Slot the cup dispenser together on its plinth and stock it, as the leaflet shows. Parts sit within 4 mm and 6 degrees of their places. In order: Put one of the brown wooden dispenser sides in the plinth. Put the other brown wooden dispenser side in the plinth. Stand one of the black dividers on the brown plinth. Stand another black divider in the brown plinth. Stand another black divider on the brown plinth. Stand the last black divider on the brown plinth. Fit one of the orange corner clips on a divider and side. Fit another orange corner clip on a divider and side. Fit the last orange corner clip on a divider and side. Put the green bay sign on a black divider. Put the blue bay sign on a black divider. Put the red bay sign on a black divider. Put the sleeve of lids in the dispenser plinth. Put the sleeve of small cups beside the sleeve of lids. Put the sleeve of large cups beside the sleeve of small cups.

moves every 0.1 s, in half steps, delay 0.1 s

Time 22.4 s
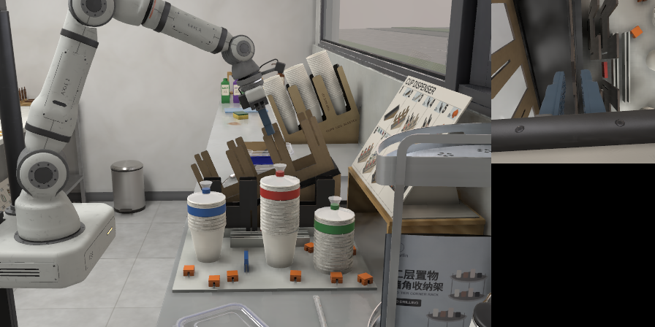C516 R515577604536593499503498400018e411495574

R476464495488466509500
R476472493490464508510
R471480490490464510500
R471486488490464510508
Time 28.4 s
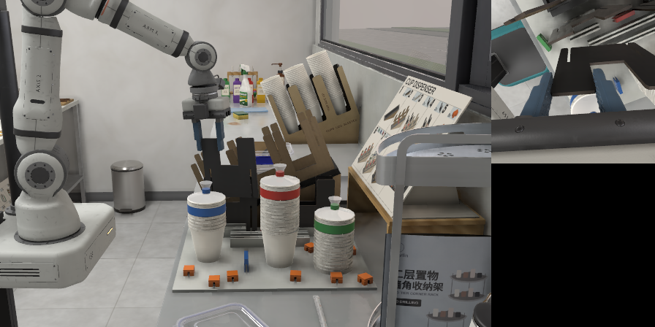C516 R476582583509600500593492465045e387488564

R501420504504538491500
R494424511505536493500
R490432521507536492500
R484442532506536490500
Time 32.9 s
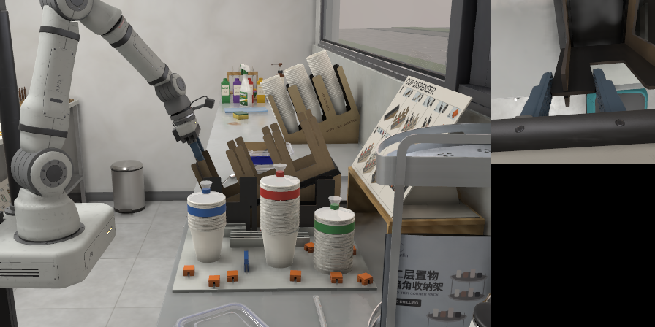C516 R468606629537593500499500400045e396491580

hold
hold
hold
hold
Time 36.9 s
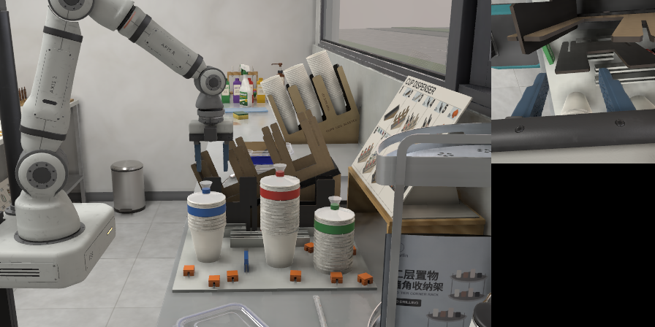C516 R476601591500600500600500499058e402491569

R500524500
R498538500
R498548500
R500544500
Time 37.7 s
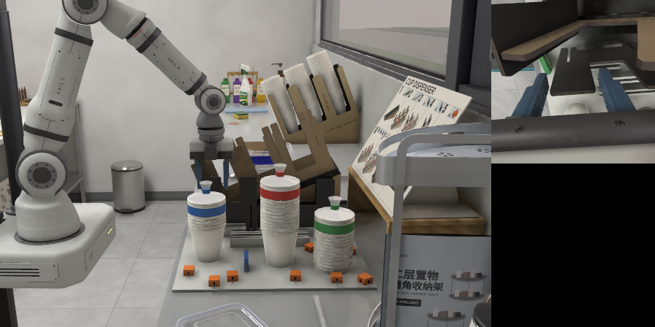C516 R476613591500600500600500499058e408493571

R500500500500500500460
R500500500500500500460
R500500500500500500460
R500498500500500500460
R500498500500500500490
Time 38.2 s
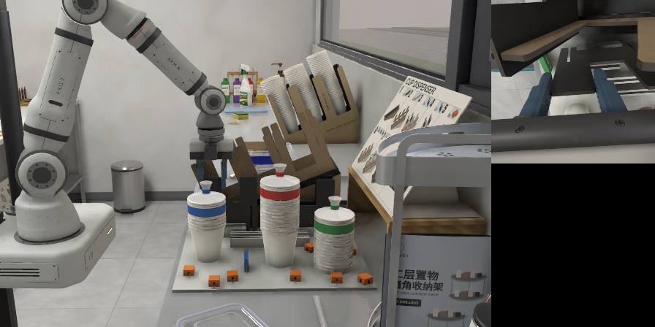C516 R476613591500600500600500499046e408493571

R500500500500500500490
R498500500500500500490
hold
hold
hold
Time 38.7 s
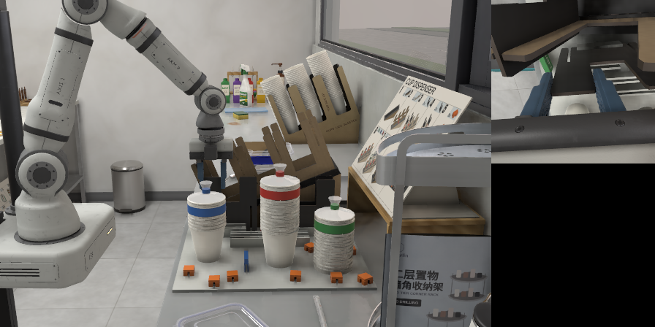C516 R476613592500600500600500499045e408493571

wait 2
R500486500
R500472500
R500456498500504498500
R500444500501510496500
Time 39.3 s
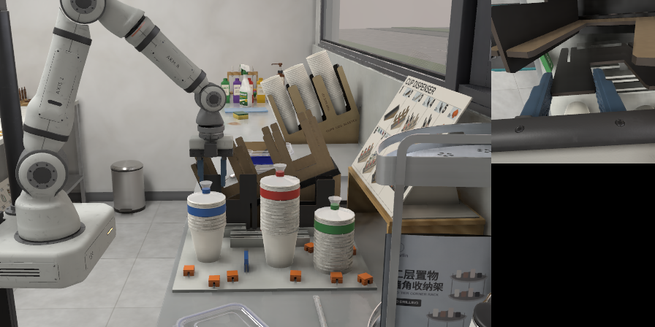C516 R476610592500600500600500499045e407493571

R502436500501520496500
R502432500501530494500
R502430500500536492500
R502428500500538492500
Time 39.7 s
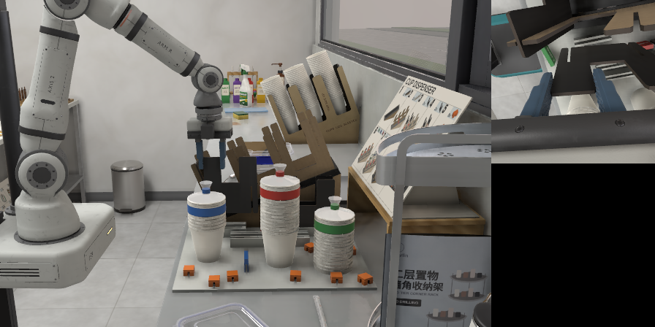C516 R476597591503600501599497485045e398490568

R502428500502538491500
R502430500504536491500
R500430500504536491500
R502428500504538491500
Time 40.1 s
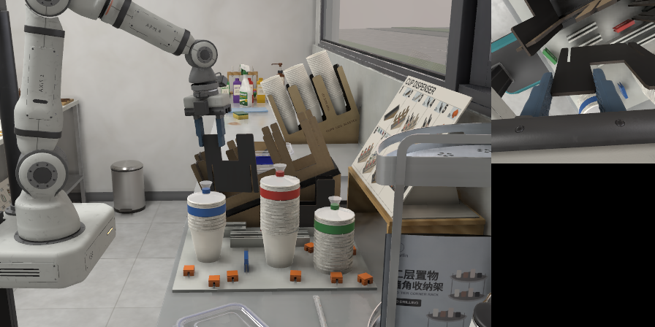C516 R477582591510599500591491459045e389489565

R502428502504538491500
R503430503504536491500
R500432510506536490500
R500436518507536492500
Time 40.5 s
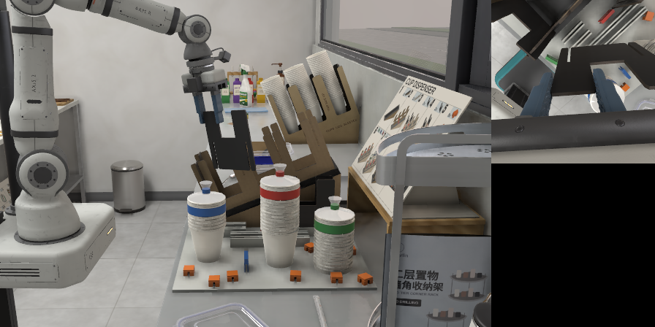C516 R477567592517599500575487435045e381488563

R502438530507536492500
R503442540509536492500
R499450553510536490500
R499458564510536490500
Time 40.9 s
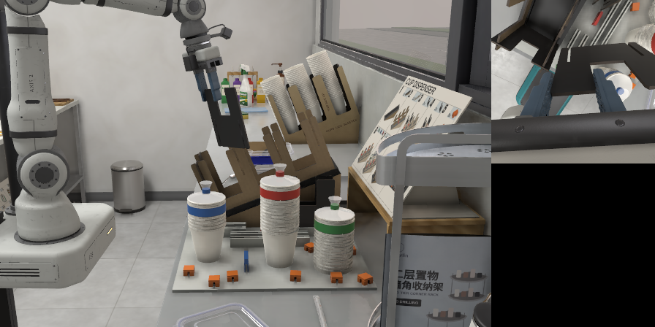C516 R478554598523597500554487417045e379488562

R501474569510536492500
R501490571510536492500
R501508571510534492500
R499522570512534491500
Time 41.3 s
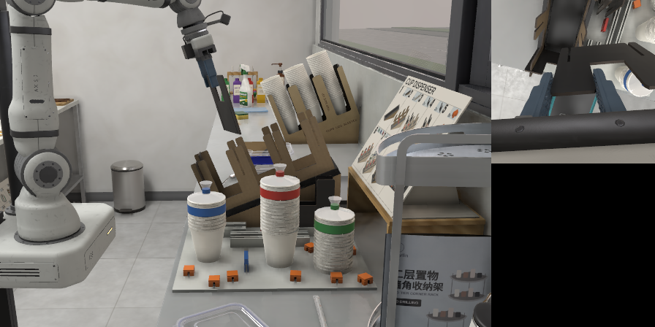C516 R478548612529596499529490405045e381488564

R500532567512532491500
R500532559510530492500
R501526543509522494500
R500516527505514497500
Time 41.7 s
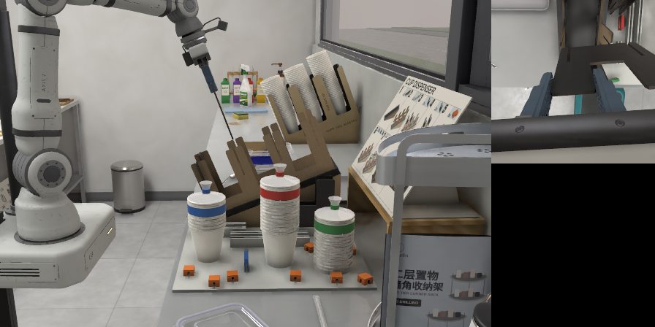C516 R478554626535594499505497400045e385489568

R498508511
hold
R500498500502500500500
hold
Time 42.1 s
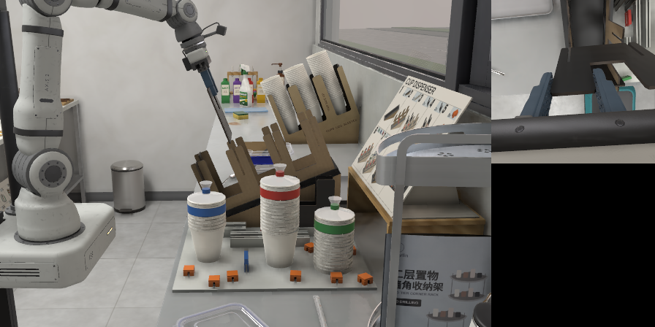C516 R478556630536593499499499400045e387489570

hold
R504508499
R510518498
R512524499
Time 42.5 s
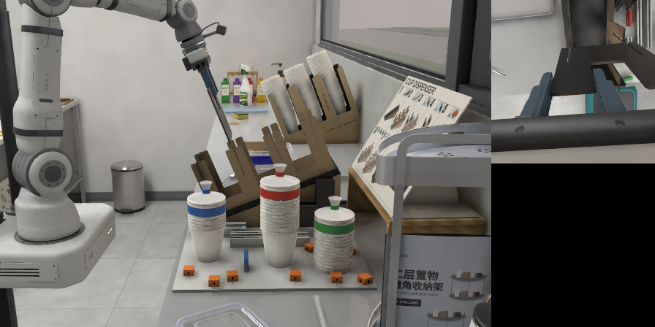C516 R478556630536593500499500400045e387489570

R514528499
R514534499
R516540499
R521548502
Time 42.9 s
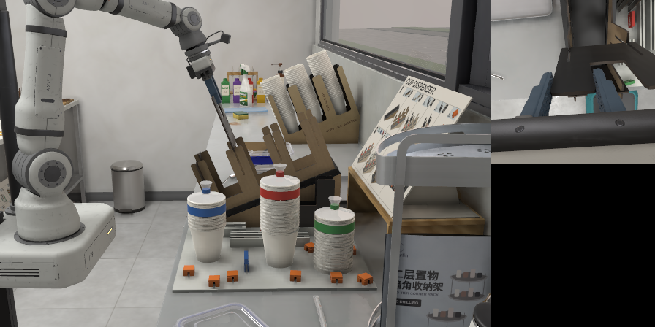C516 R481563629536593500499500400045e389489571

R523556501500500498500
R522558499
R520550500
R518546500
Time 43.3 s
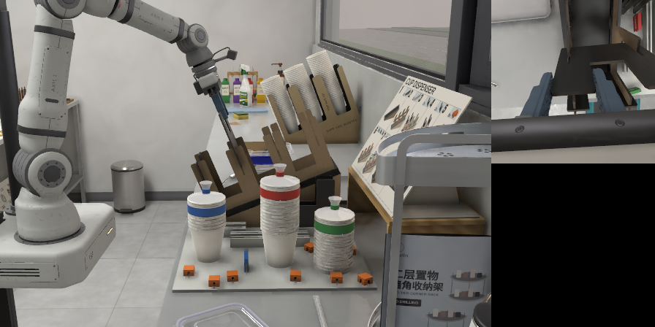C516 R485574629537593500499500400045e394490575

R516544501
R522550499
R524556499
R525558501
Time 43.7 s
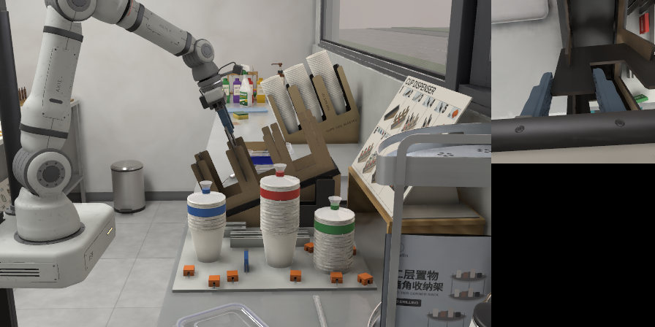C516 R489584629536593500499500400045e400492578

R523550501
R518536500
R512524499
R508512500
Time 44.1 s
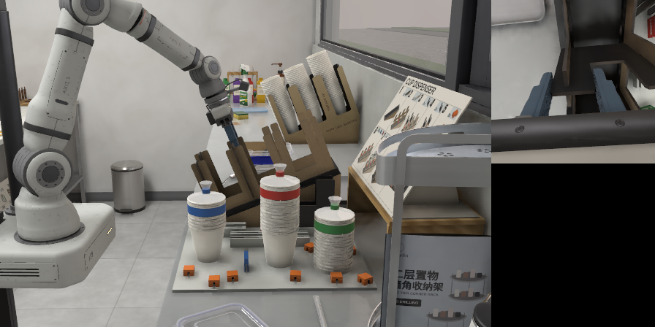C516 R493595629537593500499500400045e406494582

hold
hold
R504504499500500500513
hold
hold
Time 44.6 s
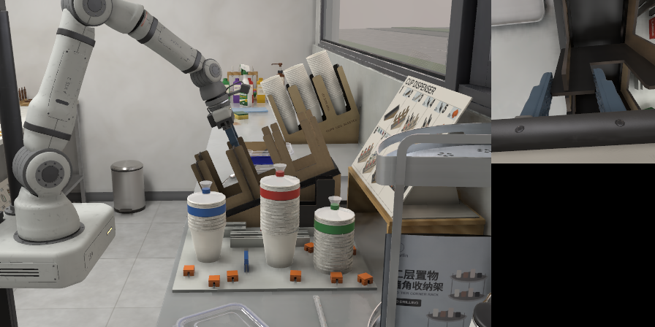C516 R493596629537593500499500400045e407495583

hold
hold
hold
hold
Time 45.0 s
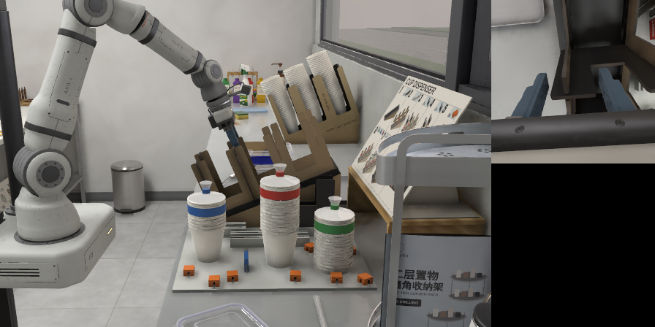C516 R494596629537593500499500400058e407495583

hold
R496488501
R490472500
R480448500498496502500
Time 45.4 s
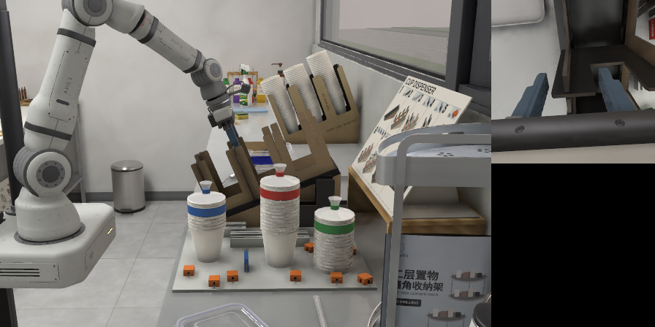C516 R494595629537593500499500400058e406495583

R471430500497490503500
R467420497493478506500
R470420494490470508500
R483428487488466509500
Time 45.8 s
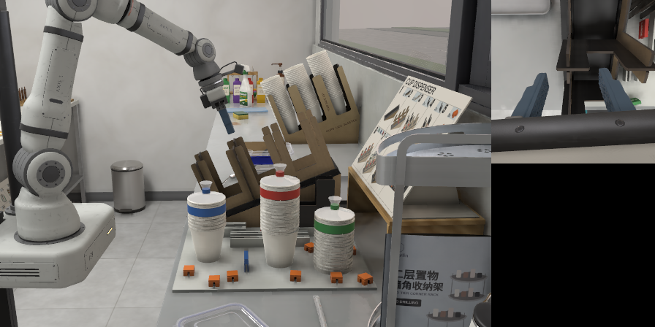C516 R488580629534594500510496401058e399492578

R496436480488464509500
R512446469488464511500
R524456460490464510500
R539468451490464508500
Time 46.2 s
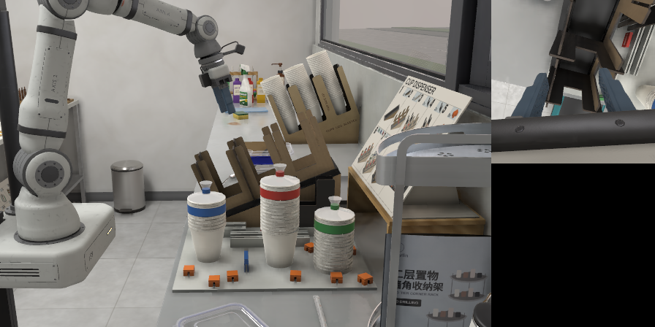C516 R488567624528596500536490407058e396490574

R549476444490464508500
R558484438490464508500
R562494438491464508503
R562506436491464508500
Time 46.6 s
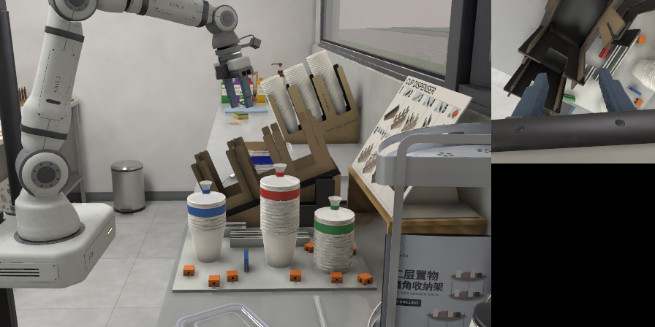C516 R499562612522598500560487421058e401491573

R562514436491464508500
R564526435493464508500
R562536438494464510500
R559546440494464510500
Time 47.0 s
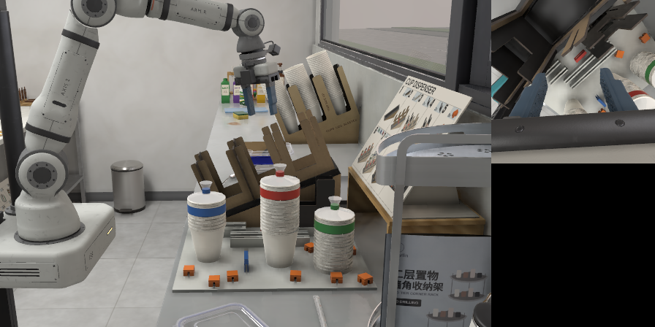C516 R512567598515599500579488440061e413495573

R554552446495462507500
R545560453495462507500
R536566459495464507500
R528572469497464507500
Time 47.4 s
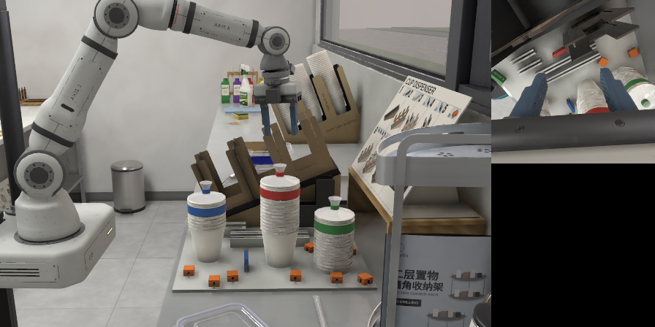C516 R522578587508600500593492465061e426501571

R522576477498464509500
R512576487498466509500
R505572495499470506500
R500554498499478504500
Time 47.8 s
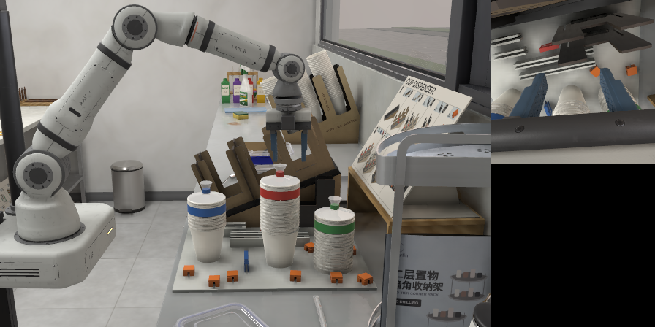C516 R526595583502600500599498490061e436507571

R498532498500486502500
R500514500500492500500
hold
hold
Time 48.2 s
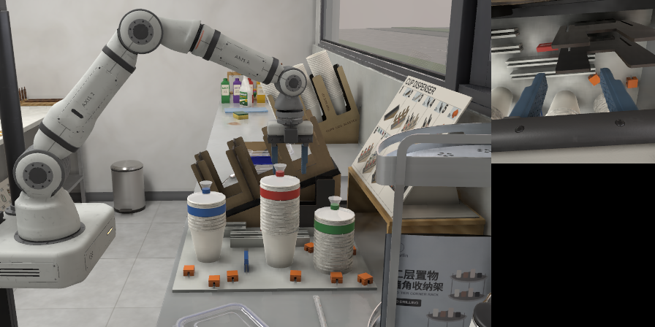C516 R526601583500600500600500500061e439510571

hold
R500510500
R500524500
R500540500
R500550500
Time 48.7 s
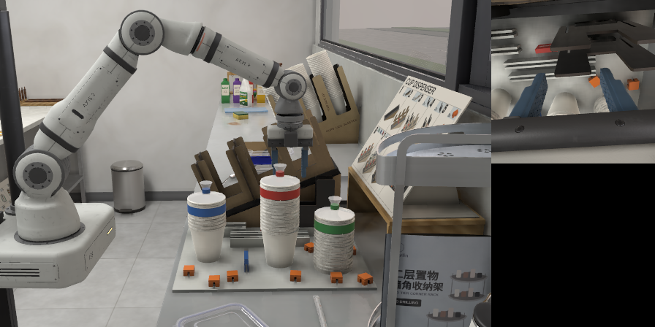C516 R526604583501600500600499499061e440510571

R498544500
R498532502
R498516500
R500504500
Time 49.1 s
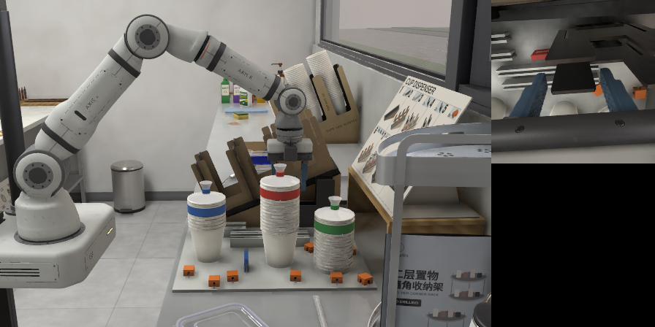C516 R526613583500600500600500499061e443513571

R502498500502500500500
R500498500502500500460
R500500500500500500460
R500498500500500500460
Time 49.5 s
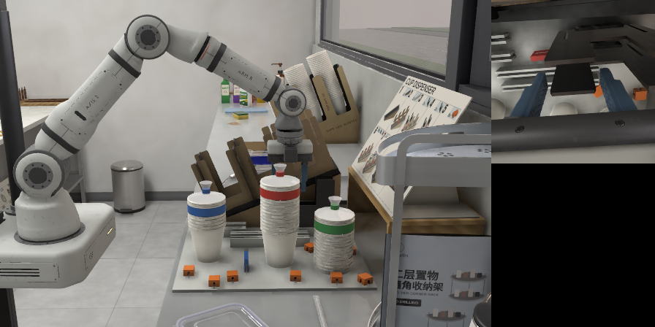C516 R526613583500600501600500499056e443513571

R500498500500500500460
R500500500500500500490
R500500500500500500490
R500500500500500500490
hold
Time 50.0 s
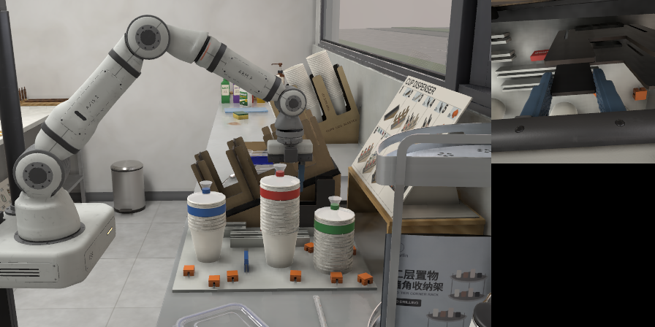C516 R526613583500600501600500499045e443513571

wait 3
R500486500
R500470500
R498452500500504500500
R498438500500510498500
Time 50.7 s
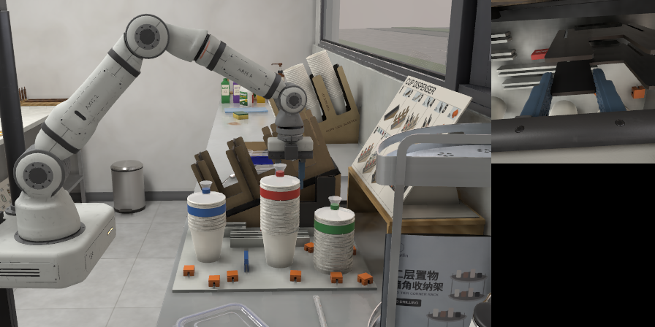C516 R526610583500600501600500499045e442512571

R500422500499522496500
R502412500500532492500
R500406500502536491500
R500404500502536491500
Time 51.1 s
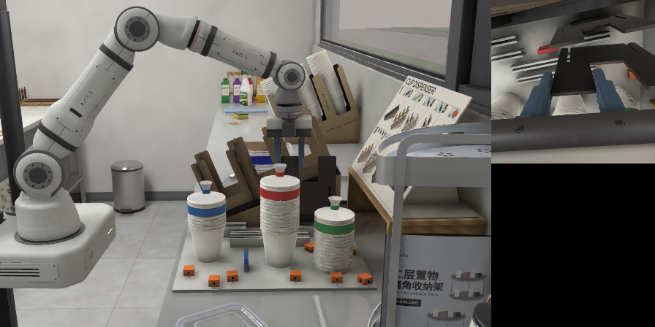C516 R527595583504600500599497485045e436508570

R502404500502536491500
R502404500502538491500
R502404500504538491500
R502404500504536491500
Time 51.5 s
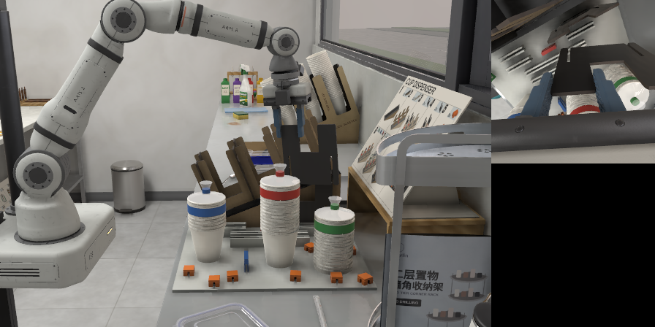C516 R527574583510599500590491458045e430503570

R500404502504536491500
R499406504504536491500
R493414514506536490500
R487422525509536492500
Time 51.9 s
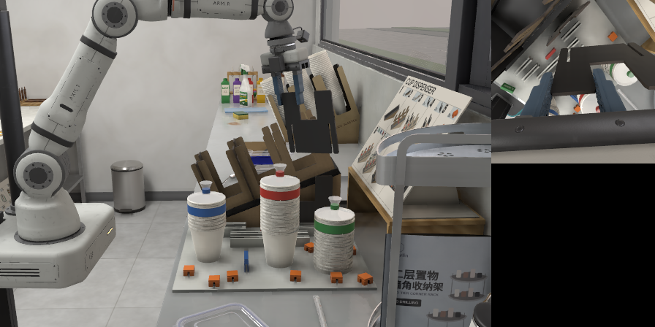C516 R527554583517599500575487435045e425500569

R478432541509536492500
R471444555508536490500
R462456572508536490500
R456468579509536492500
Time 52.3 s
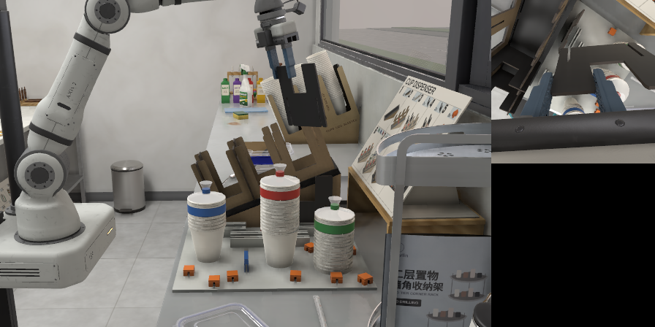C516 R523539591523597500554487417045e420498571

R456484583510536492500
R456502583510536492500
R456520583512536491500
R456532581512534491500
